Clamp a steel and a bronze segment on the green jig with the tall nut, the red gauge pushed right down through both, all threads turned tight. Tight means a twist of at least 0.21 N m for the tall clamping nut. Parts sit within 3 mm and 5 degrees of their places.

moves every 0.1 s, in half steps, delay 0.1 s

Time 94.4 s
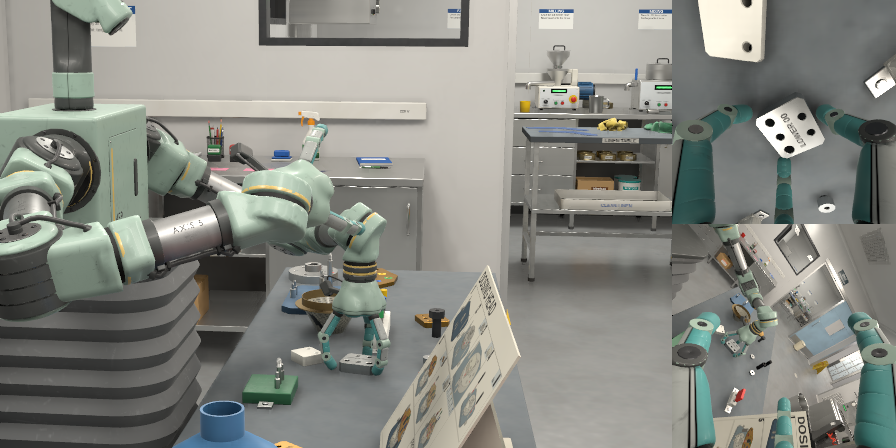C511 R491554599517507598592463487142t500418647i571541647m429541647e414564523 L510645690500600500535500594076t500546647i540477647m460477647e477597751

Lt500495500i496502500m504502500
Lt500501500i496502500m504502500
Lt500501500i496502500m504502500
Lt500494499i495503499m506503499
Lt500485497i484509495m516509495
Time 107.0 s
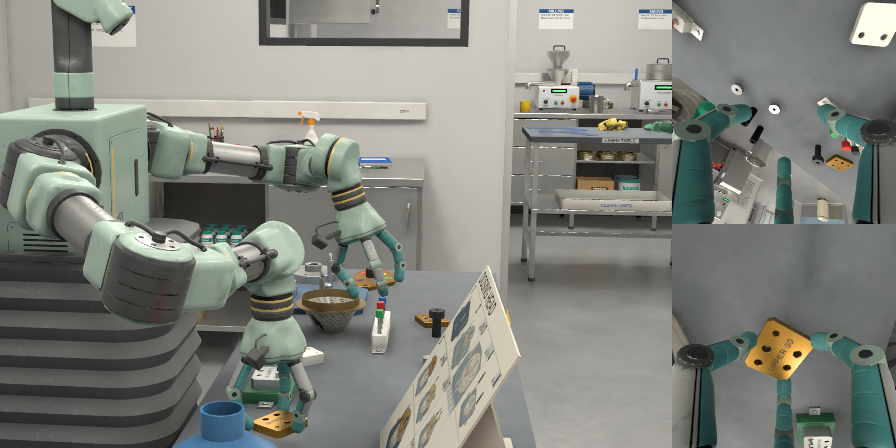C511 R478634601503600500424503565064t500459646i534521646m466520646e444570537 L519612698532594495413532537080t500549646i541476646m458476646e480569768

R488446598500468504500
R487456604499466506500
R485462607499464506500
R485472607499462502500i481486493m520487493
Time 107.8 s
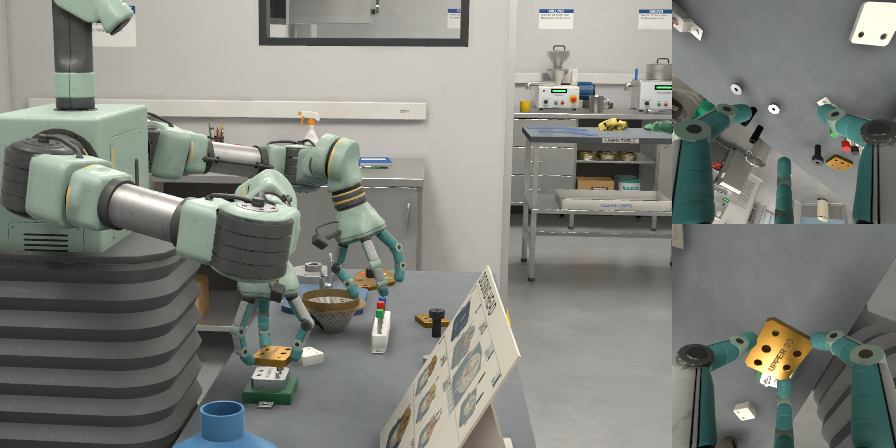C511 R474623638502600500404502528064t500459646i535520646m466520646e471565566 L519612698532594495413532537080t500549646i541476646m458476646e480569768

R485510603499474502500
R487518585498480503500
R490522564500486504500
R493514535501492503500
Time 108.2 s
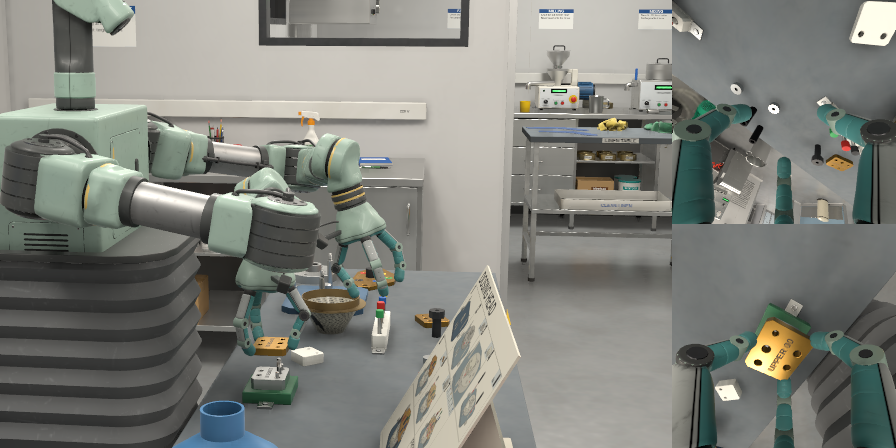C511 R471625656501600500401501512064t500459646i535520646m466520646e480566585 L519612699532594494413532537080t500549646i541476646m458476646e480569768

hold
hold
hold
R498496499
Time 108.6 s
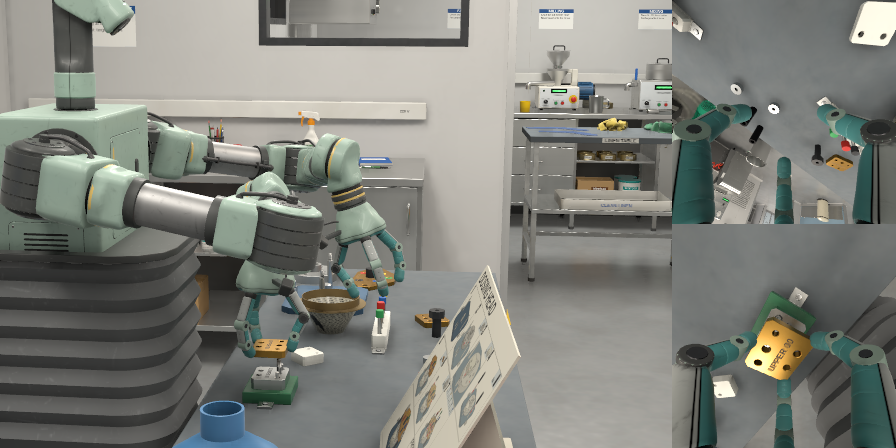C511 R471627659500600500400500510064t500459646i535520646m466520646e481568590 L519612698532594494413532537080t500549646i541476646m458476646e480569768

hold
R498500499
R497504498499502497500i481485493m519486493
R497510498
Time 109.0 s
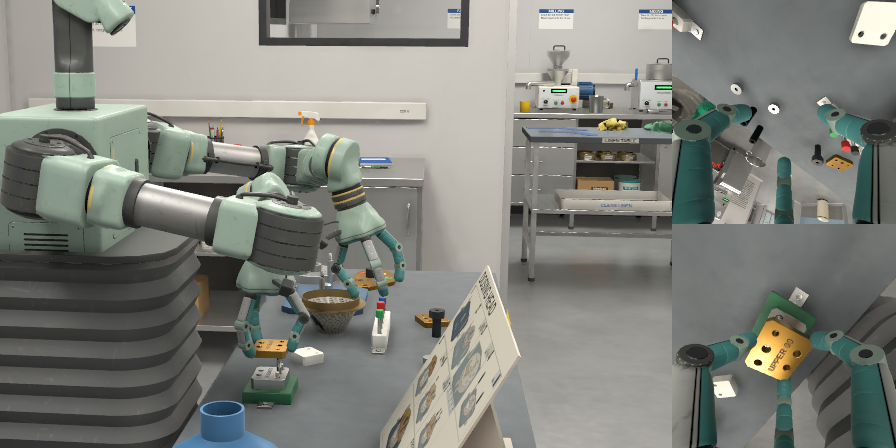C511 R471628659500600500400500510064t500459646i535520646m466520646e481568590 L519612699532594494413532537080t500549646i541476646m458476646e480569768

R497514498
R497518498
R497520498
R497520498
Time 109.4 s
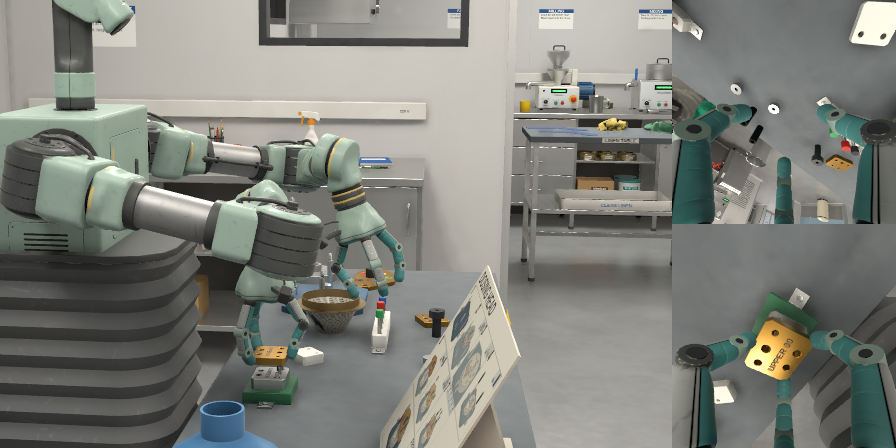C511 R471631659501600500401501511064t500459646i535519646m466519646e480570590 L519612699532594494413532537080t500549646i541476646m458476646e480569768

R498520499
R498520499
R498520499
R499514497
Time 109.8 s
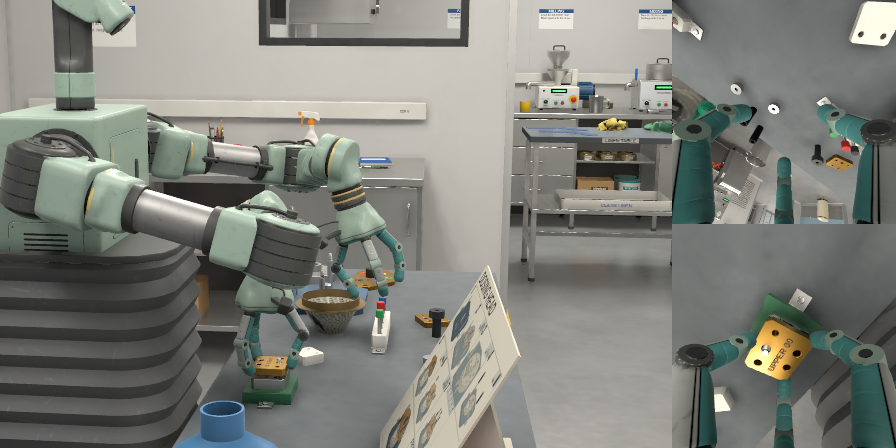C511 R471635659501600500401501511064t500459646i535519646m466520646e480573590 L519612699532594494413532537080t500549646i541476646m458476646e480569768

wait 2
Rt500513497i485489495m514489495
Rt500505499i495496499m505496499
R499498497t500499500i501500500m499500500
R499498497500500500500t500498500i502501500m498501500
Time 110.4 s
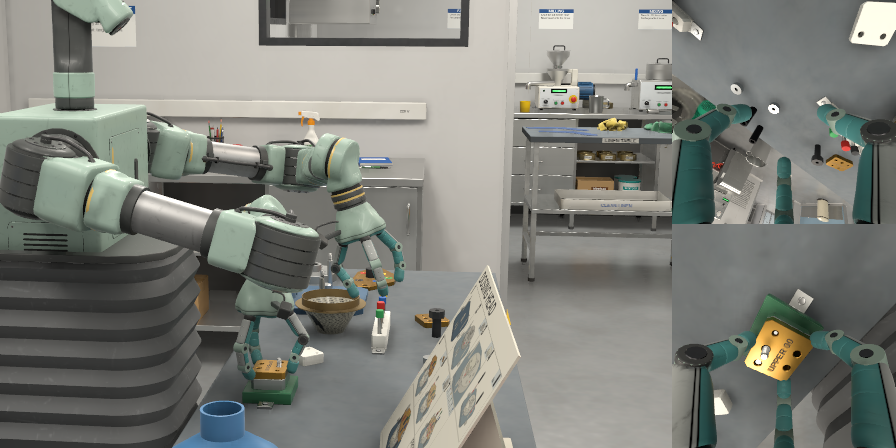C511 R471636659501600500401501511066t500458646i536520646m466520646e479574590 L519612699532594494413532537080t500549646i541476646m458476646e480569768

Rt500497500i502501500m498501500
Rt500496500i503502500m497502500
Rt500496500i505503500m494503500
hold
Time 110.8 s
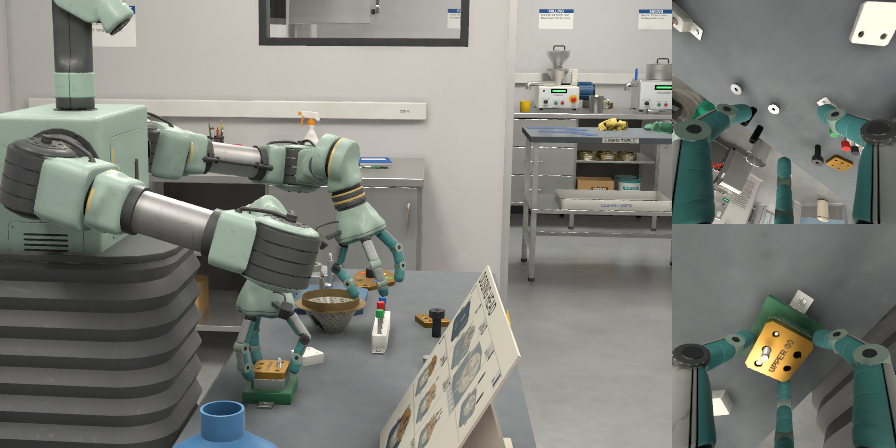C511 R471637659501600500401501511073t500454646i539522646m462522646e479574590 L519612698532594494413532537080t500549646i541476646m458476646e480569768

hold
R495498497i501501500
hold
hold
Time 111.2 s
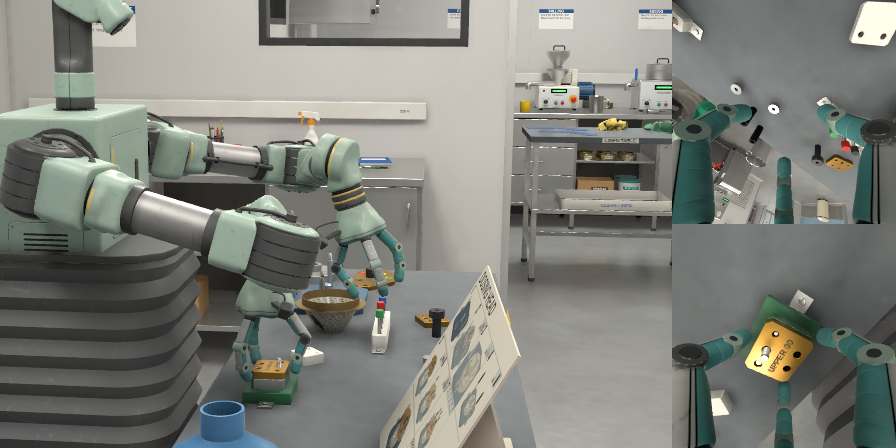C511 R471637659501600500401501511080t500452646i542524646m458524646e479574590 L519612698532594494413532537080t500549646i541476646m458476646e480569768

hold
R502470497502498497500
R510446494504494493500t500504500i496498500m504498500
R527432486507474481500t500512500i489494500m511494500
R538444479509452473500t500512500
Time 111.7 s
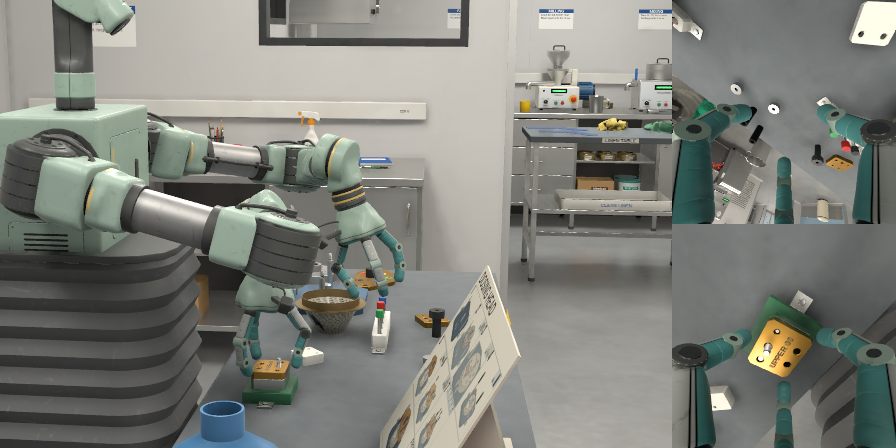C511 R472632659503600501400503509079t500453646i541524646m459524646e480571589 L519612699532594494413532537080t500549646i541476646m458476646e480569768

R548456475506432466500t500512500i490494500m510494500
R550466474501426468500t500511500i490494500m510494500
R549474476494424471500t500503499i496498499m503498499
R548480477488424477500t500508498i490494497m510494497
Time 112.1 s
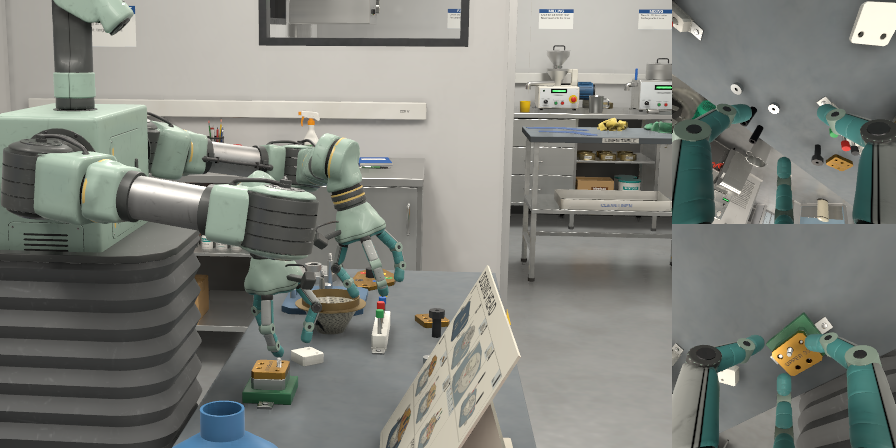C511 R480624655519598509406521474049t500469647i528516646m471517646e479560581 L519612698532594494413532537080t500549646i541476646m458476646e480569768

R547484479483422481500t500500501i499500500m501499500
R547484479479422485500t500505499i494496499m506496499
R544486480477422488500t500499501i501501502m499500502
R544486480476422490500t500505499i495497499m505498499
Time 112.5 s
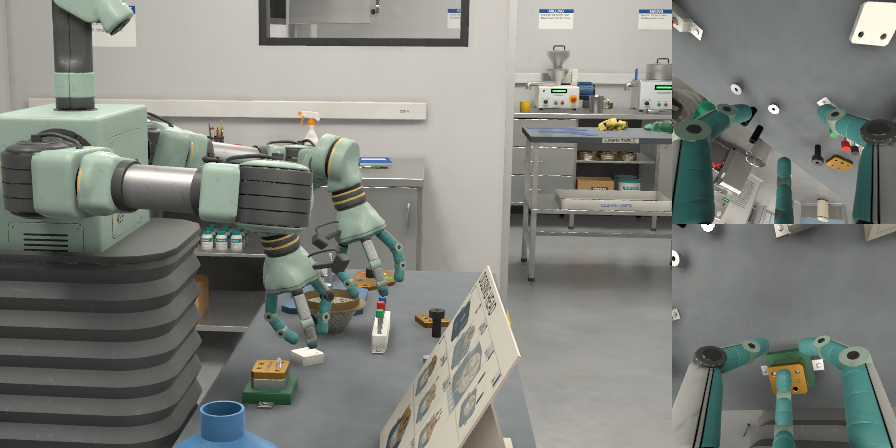C511 R490621651527596511432527432037t500473646i523513645m477513645e478551576 L519612698532594494413532537080t500549646i541476646m458476646e480569768

R542490481476422490500t500499501i502501501m498501501
R542490481477422488500
R542492481476422490500t500497501
R542492481476422490500m499501501
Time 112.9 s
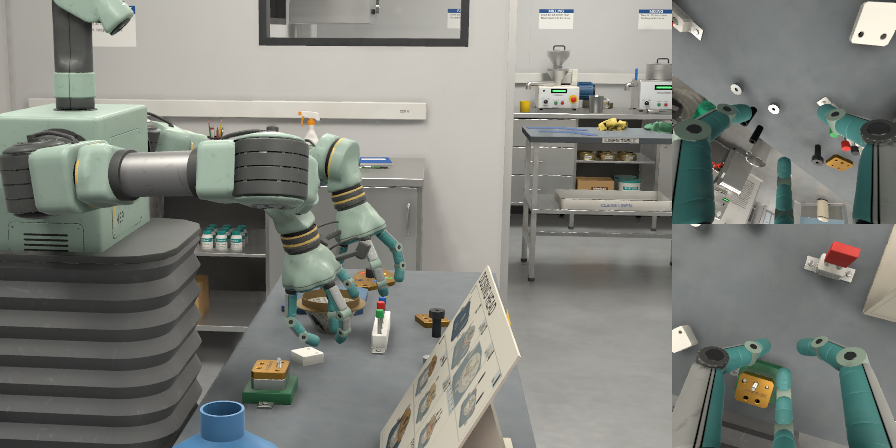C511 R498619648528596510474517405036t500474646i522513646m477513646e477543575 L519612698532594494413532537080t500549646i541476646m458476646e480569768

R543492482474422489500
R543494482474422489500
R544494480473422491500
R544496480475422492500
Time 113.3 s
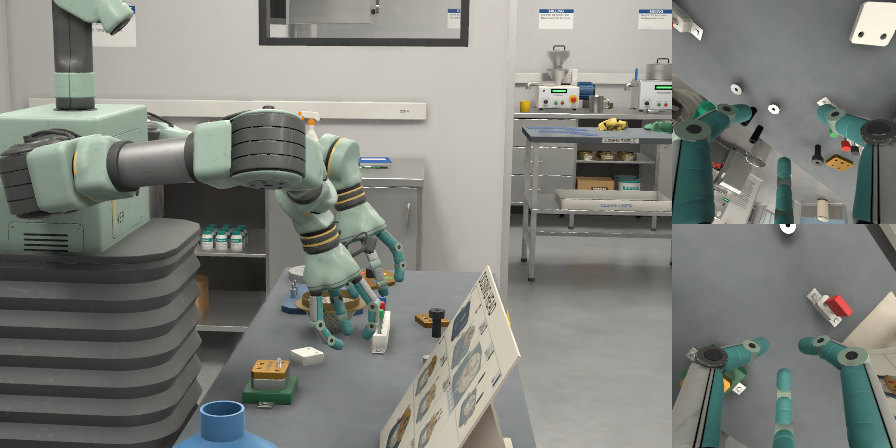C511 R506619645529595508523501403039t500473647i523513646m476514647e476536576 L519612698532594494413532537080t500549646i541476646m458476646e480569768

R544496480475422492500
R547498479475422492500
R550498478472422493500
R554500476474422494500
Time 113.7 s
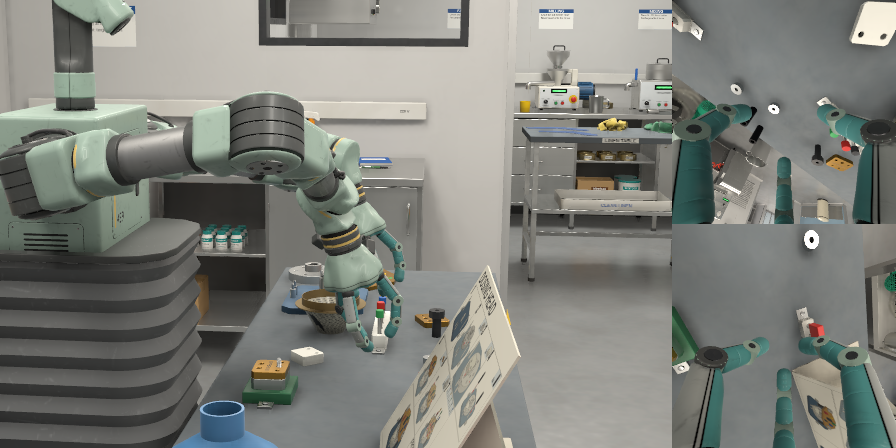C511 R515618641530595507565485426039t500473647i523513646m476514647e475532577 L519612698532594494413532537080t500549646i541476646m458476646e480569768

R556504475473424495500
R556508475476428497500
R553508478478440498500
R544510480484454500500
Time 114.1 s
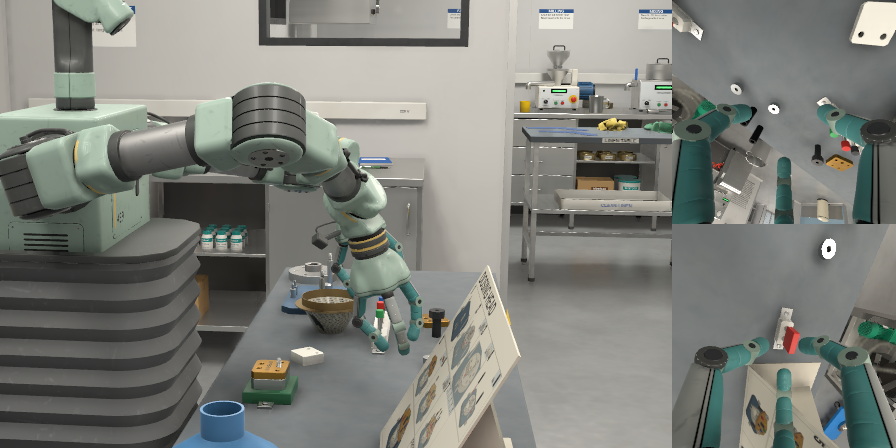C511 R525619637530595506591474467039t500473647i523513646m476514647e476530580 L519612698532594494413532537080t500549646i541476646m458476646e480569768

R526506488489472498500
hold
R499498497
hold
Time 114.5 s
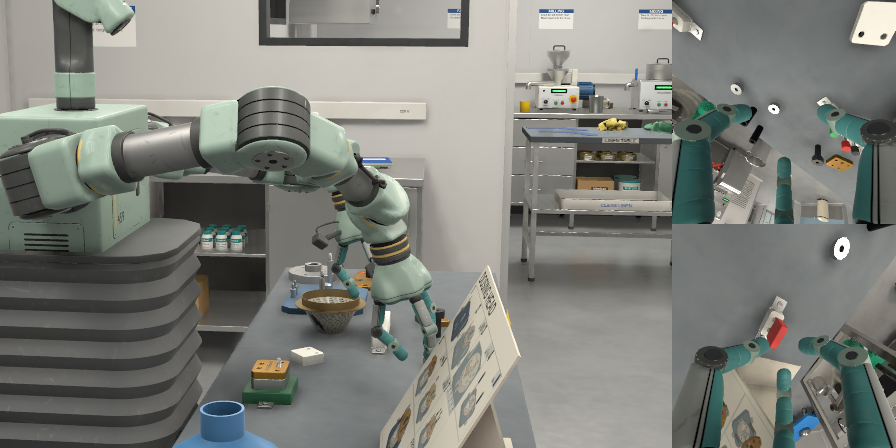C511 R532621635529596505595472490039t500473647i523513646m476514647e477531582 L519612698532594494413532537080t500549646i541476646m458476646e480569768

hold
R503508499498500511500
R509518501497500521500
R514524504496500530500
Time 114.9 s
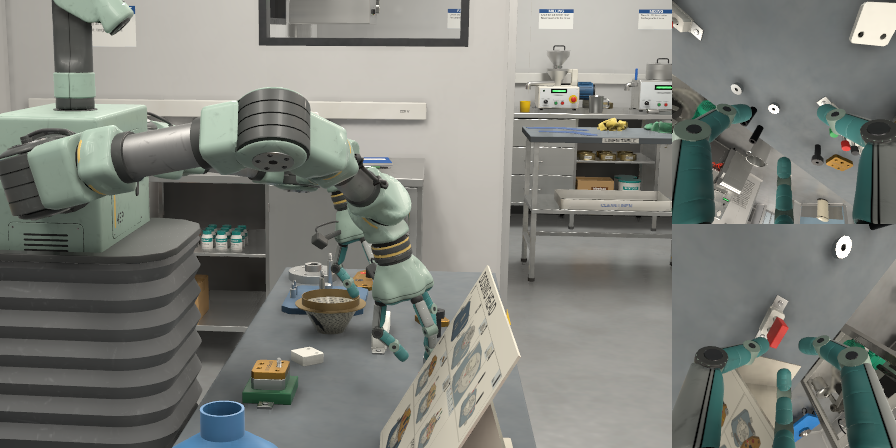C511 R532622634526596504596475490039t500473647i523513646m476514647e477531582 L519612698533594494413532537080t500549646i541476646m458476646e480569768

R514524504495500532500
R511524502495500532500
R506522501496500530500
R502524501498500520500 L497496498
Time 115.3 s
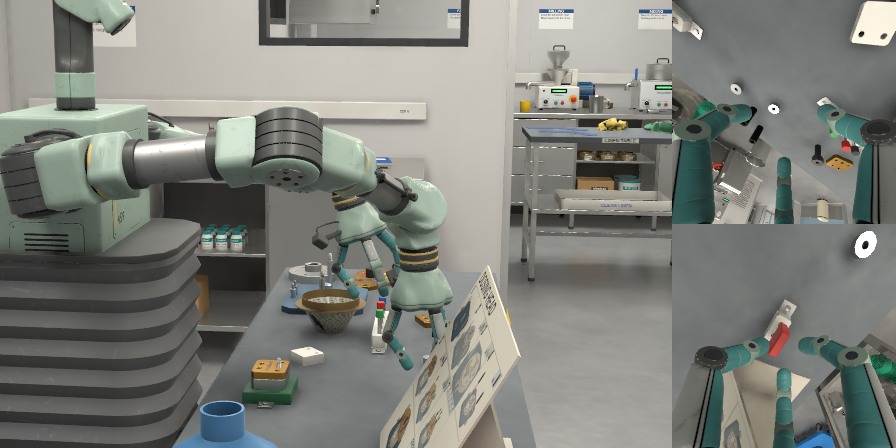C511 R535627635506600501599494490039t500473647i523513646m476514647e481538591 L519612698532594494413532537080t500549646i541476646m458476646e480569768

R497526501t500501500m501499500
R496526500t500505499i495497499m506496498
R495520497t500504500i498499500m503498500
R498514496t500511500i491495500m509495500
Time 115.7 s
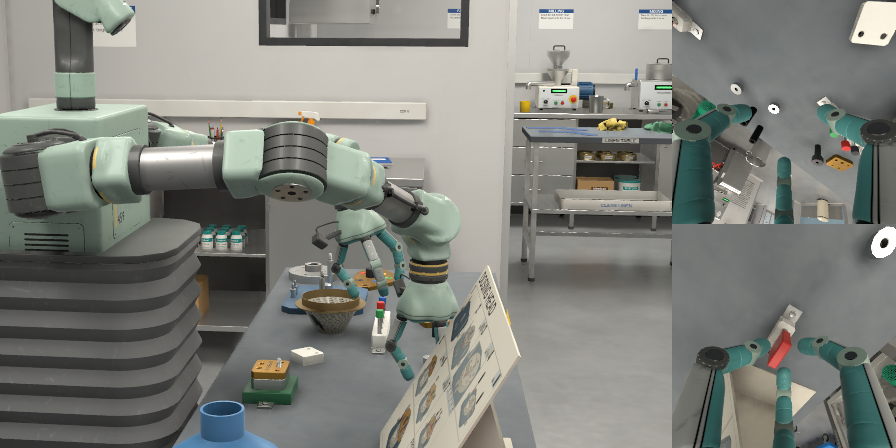C511 R535632635500600500600500490033t500476646i521512646m479512646e483544596 L519612698532594494413532537080t500549646i541476646m458476646e480569768

R497508498t500504498i494497498m506497498
R498504499t500516493i480488490m520489489
Rt500504501i497498501m503498501
R497498498t500496502m494502503
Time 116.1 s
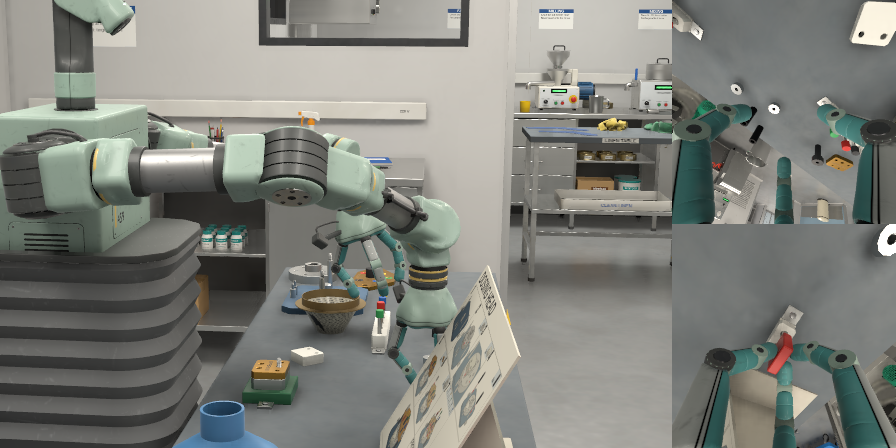C511 R535634635500600500600500490010t500484645i509507643m491507642e483545596 L519612698532594494413532537080t500549646i541476646m458476646e480569768

Rt500501499i503499501m497499501
Rt500514492i485490489m516490489
Rt500524486i474484479m528484479
Rt500528482i472482475m528482476
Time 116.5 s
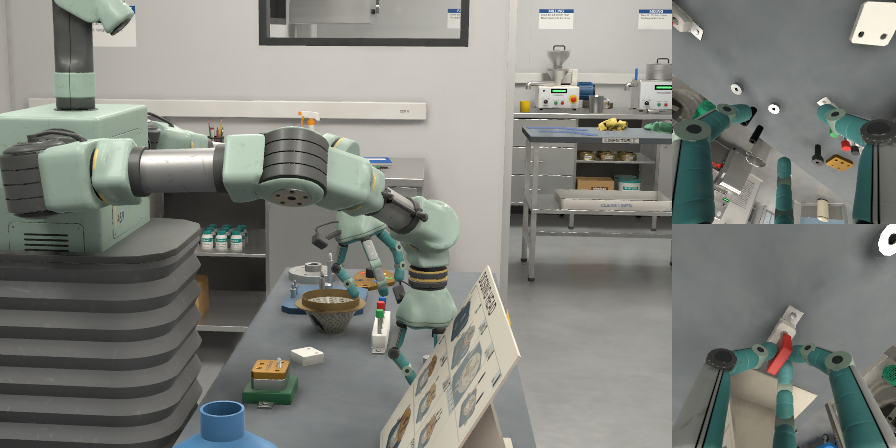C511 R535634635500600500600500490007t500483645i506506642m494506642e483545596 L519612698532594494413532537080t500549646i541476646m458476646e480569768

Ri477483479
Ri475483477
Rm524483477
hold
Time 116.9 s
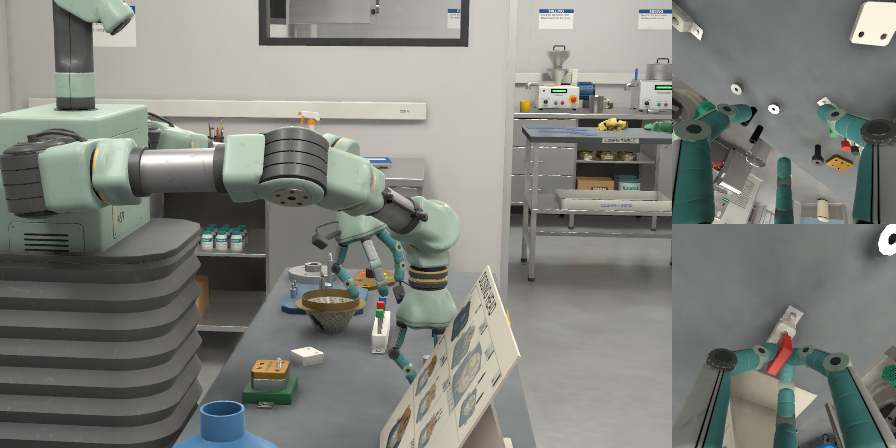C511 R535634635500600500600500490005t500484645i505506642m495506641e483545596 L519612698532594494413532537080t500549646i541476646m458476646e480569768

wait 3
R498476499
R495454501
R483430506501500494500
R463422511504500486500
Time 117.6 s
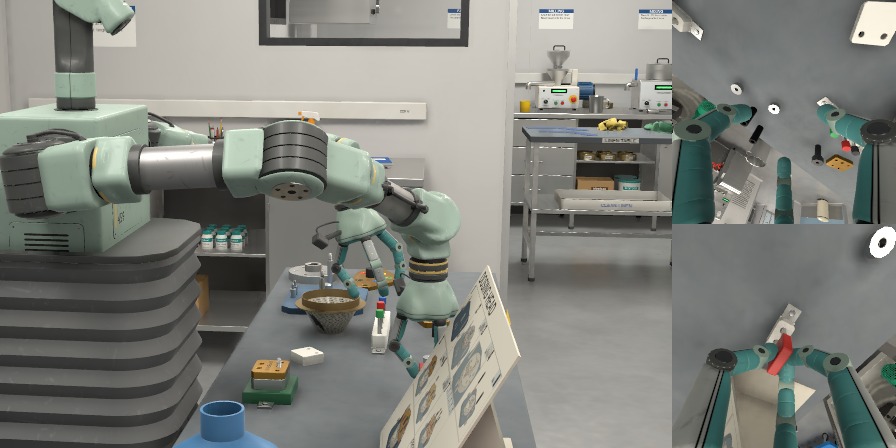C511 R535629635500600500600500490005t500484645i505506642m495506641e483543596 L519612698532594494413532537080t500549646i541476646m458476646e480569768

R439424517505500475500
R418432524507500469500e466416447
R397444532509500468500
R387454538511500469500
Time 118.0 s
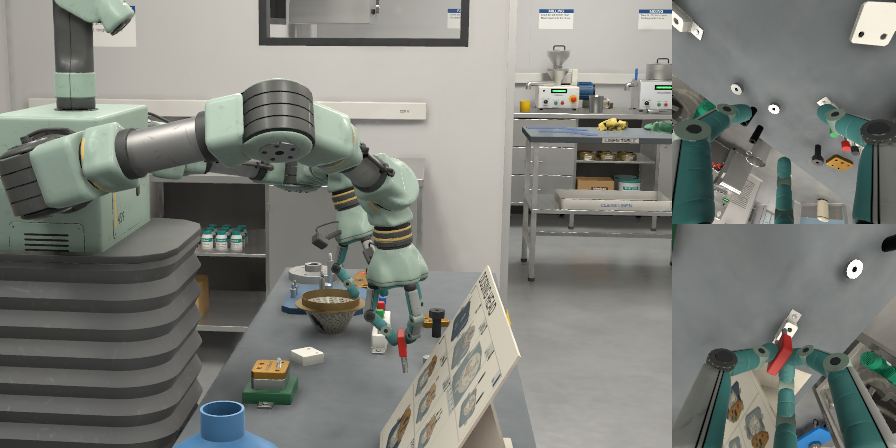C511 R524617639516599503598485490005t500484645i505506642m495506641e478529587 L519612698532594494413532537080t500549646i541476646m458476646e480569768

R381464541510500480500
R378472544507500492500
R377482543505500503500
R377490543505500508500
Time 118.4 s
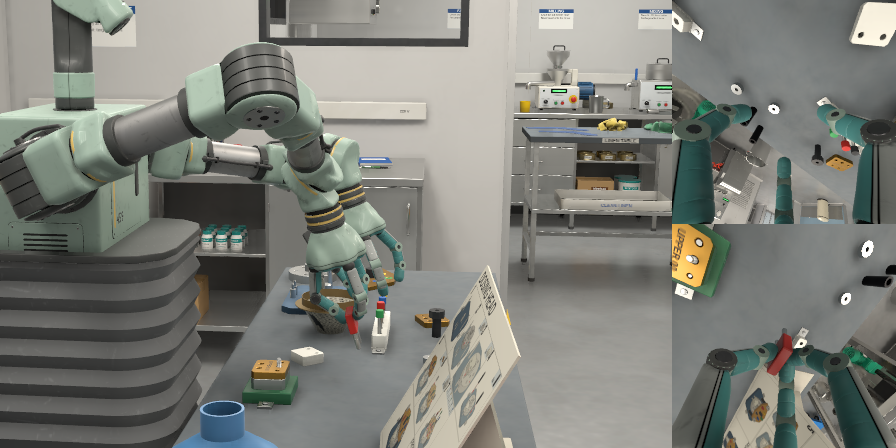C511 R504610647527596509596474489005t500484645i505506642m495506641e473518583 L519612698532594494413532537080t500549646i541476646m458476646e480569768

R379502542501500514500
R384512543497500521500
R399524538490500529500
R413530532487502534500
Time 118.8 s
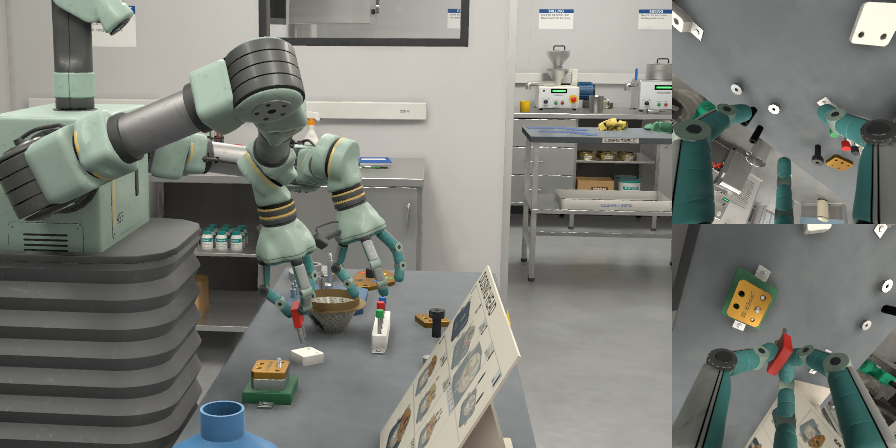C511 R482611655518598508598483489005t500484645i505506642m495506641e474516589 L519612698532594494413532537080t500549646i541476646m458476646e480569768

R434534526486502531500
R449534519488500523500
R469524509492500514500
hold
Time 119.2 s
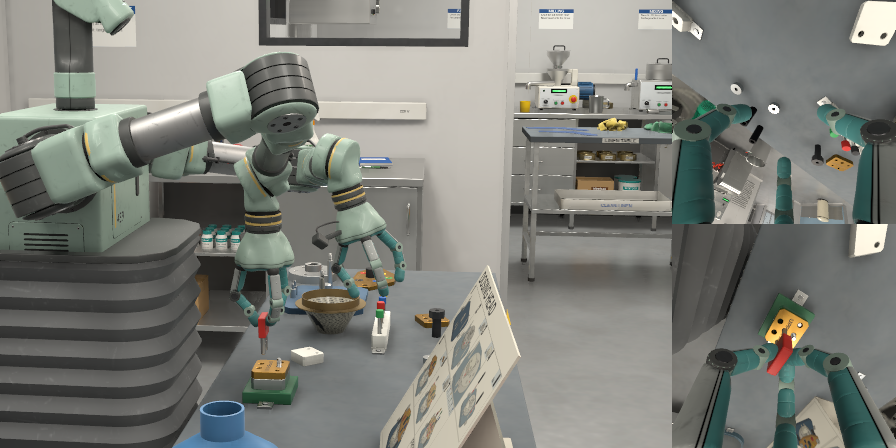C511 R470618659501600500599499490005t500484645i505506642m495506641e478521599 L519612699532594494413532537080t500549646i541476646m458476646e480569768

R494500499
R497498498
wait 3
R498498499
hold
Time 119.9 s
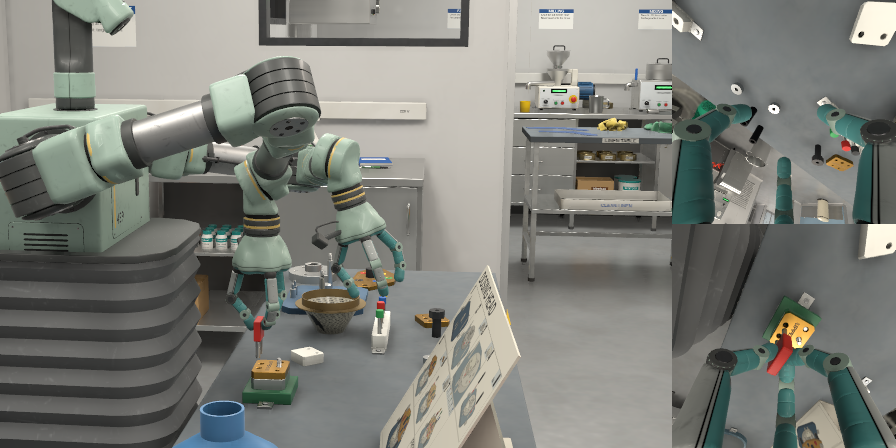C511 R469619659499600499599500489005t500484645i505506642m495506641e479522601 L519612698532594494413532537080t500549646i541476646m458476646e480569768

R499498497
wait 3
R497504501503500499500
R497508501
R496516500503500499500
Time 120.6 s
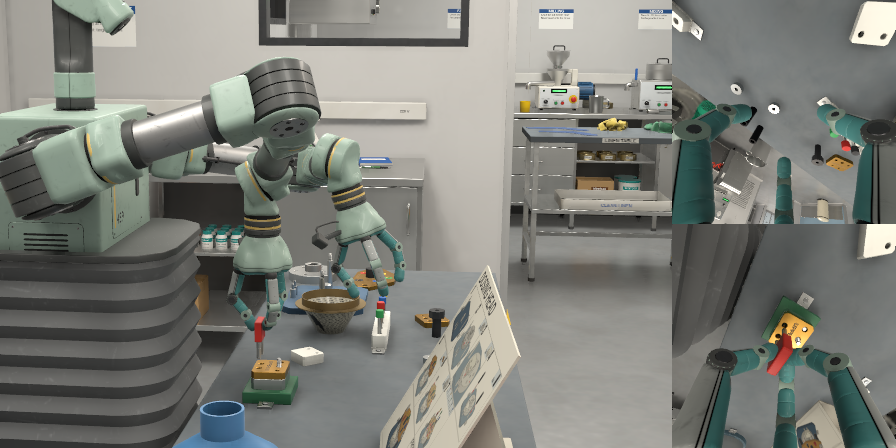C511 R470619659500600500599500489005t500484645i505506642m495506641e479523601 L519612698532594494413532537080t500549646i541476646m458476646e480569768

R497520498
R497522498
R498522499
R498522499
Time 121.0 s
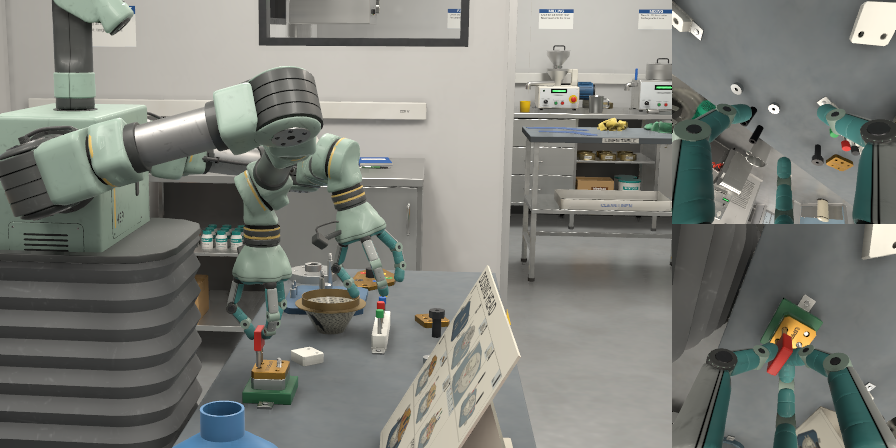C511 R470623659500600500599500489005t500484645i505506642m495506641e480526601 L519612698532594494413532537080t500549646i541476646m458476646e480569768

R497524498
R497524498
R497522498
R498522499
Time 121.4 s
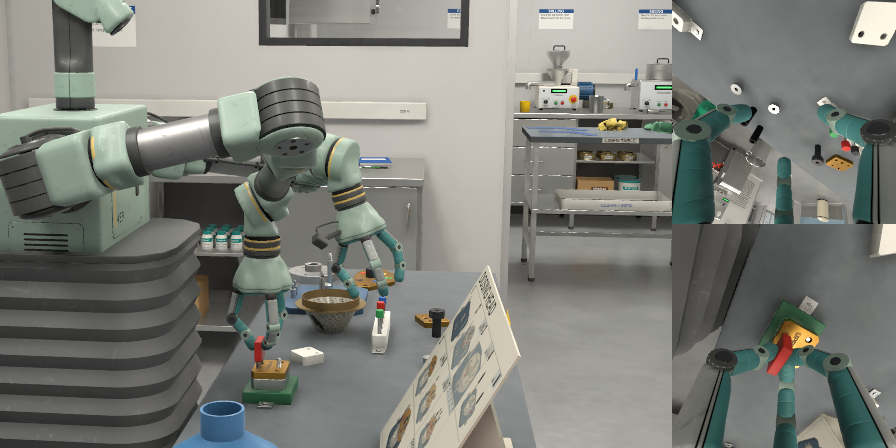C511 R470628659500600500599500489005t500484645i505506642m495506641e481529602 L519612698532594494413532537080t500549646i541476646m458476646e480569768

R497520498
hold
R497504498
hold
